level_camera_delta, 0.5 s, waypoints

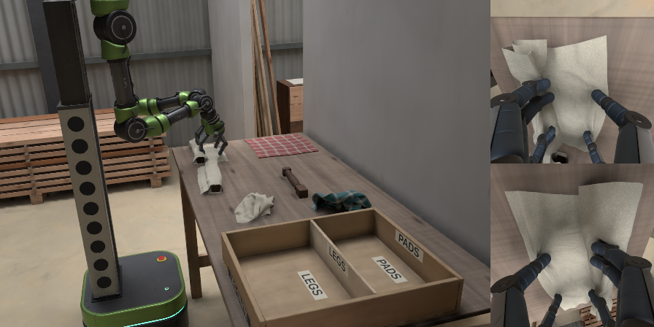R -182 661 1943, -20 98 6, -96 -18 -23, 59, tips 0 -41 145, 12 36 146, -12 34 146. L -206 661 2052, -16 98 -14, 96 18 19, 58, tips 0 38 145, 12 -40 146, -12 -34 146. Base. Camera 685, -2 35 94, 100 4 0

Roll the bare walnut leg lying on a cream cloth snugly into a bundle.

R505502501500500497484t500509500i500493500m500493500 L504502501501500498484t500491499i500509500m500506500 B500500500
